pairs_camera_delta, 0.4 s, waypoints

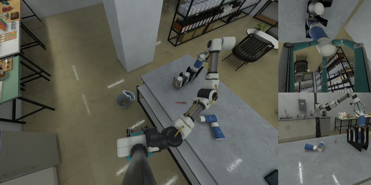R 622 -343 909, 14 -5 99, -36 -93 0, 52, tips 0 -31 198, 29 15 199, -30 16 199. Base. Head -9 63. Camera 2039, -1 -45 -89

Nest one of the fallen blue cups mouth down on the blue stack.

position x=+34 y=+44 z=+126 rotation rx=-0.4 ry=-1.3 rz=-0.1 grip=-14 thumb thumb_x=+0 thumb_y=+3 thumb_z=-1 index index_x=-8 index_y=-3 index_z=-1 middle middle_x=+9 middle_y=-2 middle_z=-2 | base forward=+0 left=+0 turn_left=+0.0 | head pan=+0.0 tilt=-0.1
